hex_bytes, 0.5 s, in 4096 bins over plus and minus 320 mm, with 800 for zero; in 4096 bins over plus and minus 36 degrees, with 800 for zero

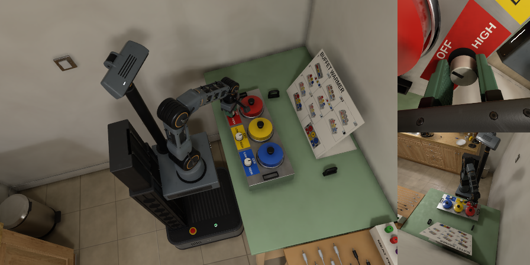R -60 1274 842, -3 100 -4, -51 -6 -86, 32. Base. Camera 2240, -15 86 49, 98 17 0

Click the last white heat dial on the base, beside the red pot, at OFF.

7FC7F8857800800800FFF800800800
